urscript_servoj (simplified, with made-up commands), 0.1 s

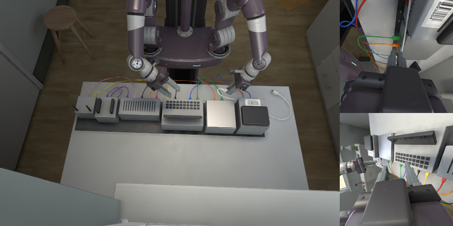R joints 4 -8 27 116 65 53 -58, 389 -49 206, 23 71 -66, 23 -70 -67, 46. L joints 28 -6 27 118 33 50 34, 336 229 135, 14 -40 -90, 99 -3 17, 8. Torso joints 623. Base. Camera 914 -23 1139, -41 -4 -91, -4 100 -2
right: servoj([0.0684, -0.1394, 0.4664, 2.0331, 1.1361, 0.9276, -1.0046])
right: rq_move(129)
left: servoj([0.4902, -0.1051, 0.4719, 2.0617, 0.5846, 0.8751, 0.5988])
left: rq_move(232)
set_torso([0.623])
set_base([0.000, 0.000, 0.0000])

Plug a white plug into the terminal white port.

left: servoj([0.4412, -0.1225, 0.4880, 2.0585, 0.6430, 0.8854, 0.4526])
left: rq_move(254)
set_base([0.000, 0.000, -0.0001])
